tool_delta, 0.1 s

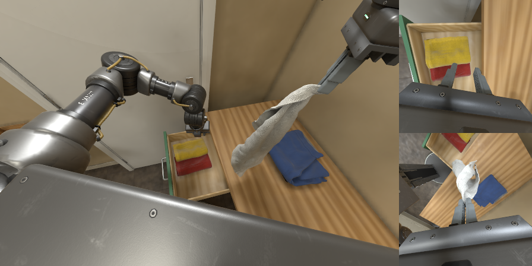R 259 170 232, 0 100 0, 37 0 93, 5. L 1 596 397, 9 96 26, 100 -7 -5, 39. Base. Head 12 56. Camera 1532, 0 83 56, 100 0 0

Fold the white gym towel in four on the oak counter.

R499500501500500501495 L500501499500500500500 B500500436 E500499
